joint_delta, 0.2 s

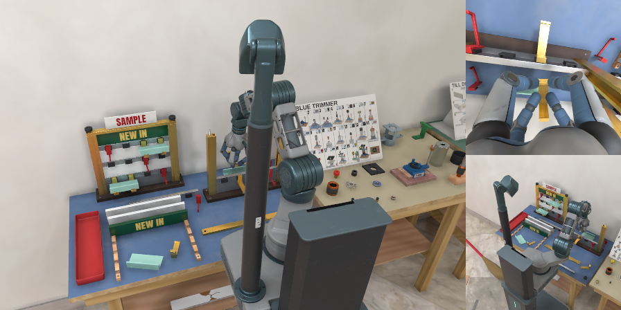R joints 32 -41 34 96 -5 45 -44, 631 1 142, 7 7 -100, 55 83 10, 24, tips 0 -23 156, 24 0 156, 0 20 155, -20 0 155. Torso joints 594. Base. Camera -700 415 1096, 80 -24 -55, -28 -96 2

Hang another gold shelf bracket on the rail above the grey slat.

R531445427618508462560486t500511495i481500490m500484491r516500491 B500500500
